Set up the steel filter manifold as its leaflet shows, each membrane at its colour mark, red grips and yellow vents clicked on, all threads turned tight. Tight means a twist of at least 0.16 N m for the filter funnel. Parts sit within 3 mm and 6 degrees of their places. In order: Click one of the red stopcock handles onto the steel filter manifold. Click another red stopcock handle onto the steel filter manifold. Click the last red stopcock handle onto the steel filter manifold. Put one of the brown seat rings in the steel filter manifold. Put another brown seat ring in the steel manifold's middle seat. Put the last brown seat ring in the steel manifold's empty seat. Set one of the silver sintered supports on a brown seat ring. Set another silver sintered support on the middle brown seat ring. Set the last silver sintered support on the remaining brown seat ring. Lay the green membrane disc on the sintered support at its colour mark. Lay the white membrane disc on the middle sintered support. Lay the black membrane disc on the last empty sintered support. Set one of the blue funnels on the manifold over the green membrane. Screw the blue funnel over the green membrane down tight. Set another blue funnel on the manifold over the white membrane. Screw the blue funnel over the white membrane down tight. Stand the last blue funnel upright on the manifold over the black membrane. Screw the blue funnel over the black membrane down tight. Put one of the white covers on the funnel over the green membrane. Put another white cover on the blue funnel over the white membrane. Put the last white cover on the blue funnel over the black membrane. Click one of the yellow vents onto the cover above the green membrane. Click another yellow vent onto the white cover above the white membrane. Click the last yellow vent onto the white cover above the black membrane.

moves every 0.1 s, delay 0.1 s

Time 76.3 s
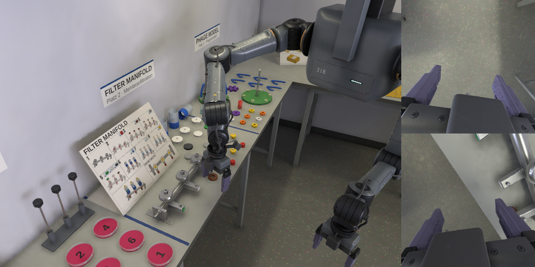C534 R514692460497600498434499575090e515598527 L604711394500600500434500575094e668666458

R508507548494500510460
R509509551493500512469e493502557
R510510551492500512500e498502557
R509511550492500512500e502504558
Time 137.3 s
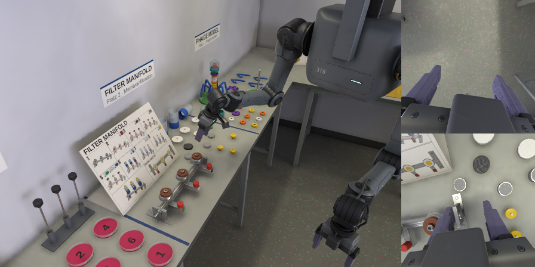C534 R500694538470595511552507585053e588663583 L604711395500600500434500575094e668666458

R514521548498524495500
R514522548498524495500
R514522548499522496500
R513521545500520496500
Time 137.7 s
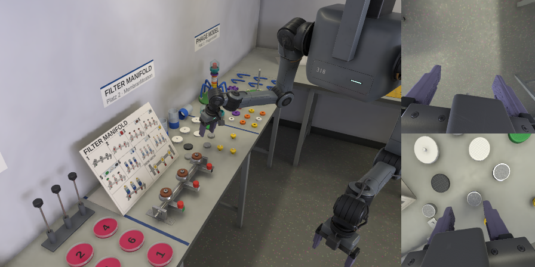C534 R506703559483597515580505560053e599663582 L604711395500600500434500575094e668666458

R512518541501516497500
R509513534501512498500
R506508523500508499500
R504504513500504500500
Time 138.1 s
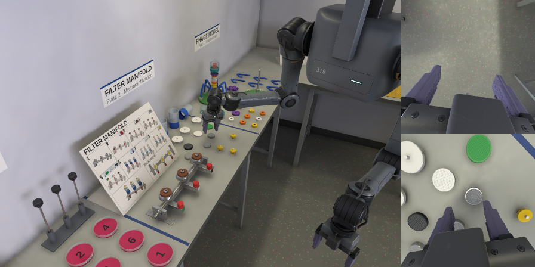C534 R511710576491598518592501540053e604663580 L604711395500600500434500575094e668666458

R502502506
hold
hold
hold
